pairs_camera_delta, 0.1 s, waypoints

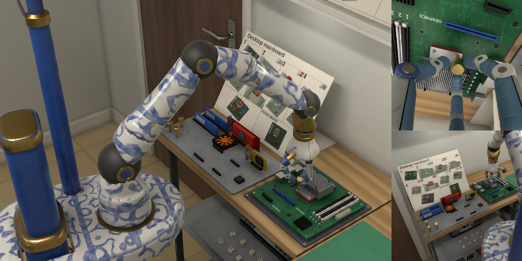R 301 137 1767, 3 82 57, -34 -53 78, 24, tips 0 -20 147, 17 10 147, -18 11 147. Base. Camera 1212, -4 -82 -57

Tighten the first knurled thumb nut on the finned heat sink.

position x=+0 y=-1 z=+1 rotation rx=-1.5 ry=-39.6 rz=-27.5 grip=-1 thumb thumb_x=+0 thumb_y=+0 thumb_z=+0 index index_x=+0 index_y=+0 index_z=+0 middle middle_x=+0 middle_y=+1 middle_z=+0 | base forward=+0 left=+0 turn_left=+0.0
